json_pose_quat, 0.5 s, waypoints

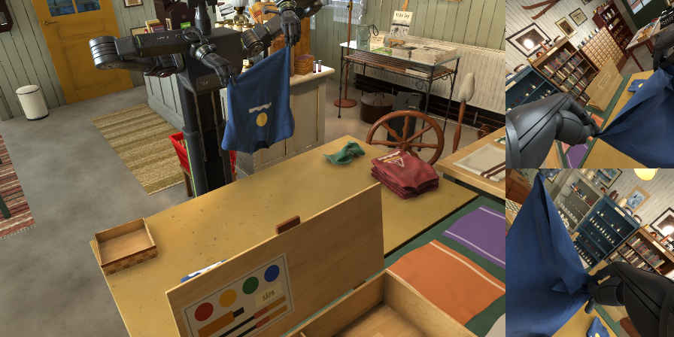R 419 -98 457, 28 8 -96, 92 28 29, 0, tips 18 60 93, 17 72 108, 5 28 99, -11 57 103, -23 58 91. L 441 154 551, 23 -11 -97, -87 43 -25, 0, tips 10 -41 103, 18 -38 104, 3 -44 106, -11 -38 102, -23 -40 92. Base. Camera 1600 -670 888, -75 41 -52, 52 85 -8
{"right": {"position": [0.419, -0.098, 0.457], "rotation": [0.089, 0.590, 0.794, 0.119], "gripper": 0.000, "thumb": [0.018, 0.060, 0.093], "index": [0.017, 0.072, 0.108], "middle": [0.005, 0.028, 0.099], "ring": [-0.011, 0.057, 0.103], "little": [-0.023, 0.058, 0.091]}, "left": {"position": [0.441, 0.154, 0.551], "rotation": [0.068, -0.525, 0.841, -0.107], "gripper": 0.000, "thumb": [0.010, -0.041, 0.103], "index": [0.018, -0.038, 0.104], "middle": [0.003, -0.044, 0.106], "ring": [-0.011, -0.038, 0.102], "little": [-0.023, -0.040, 0.092]}, "base": [0.000, 0.000, 0.000]}

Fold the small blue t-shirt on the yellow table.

{"right": {"position": [0.419, -0.098, 0.408], "thumb": [0.018, 0.070, 0.085], "index": [0.017, 0.060, 0.108], "middle": [0.005, 0.027, 0.099], "ring": [-0.010, 0.057, 0.102]}, "left": {"position": [0.441, 0.154, 0.503], "thumb": [0.019, -0.074, 0.078], "index": [0.015, -0.019, 0.092], "middle": [0.004, -0.029, 0.098], "ring": [-0.010, -0.039, 0.102]}}
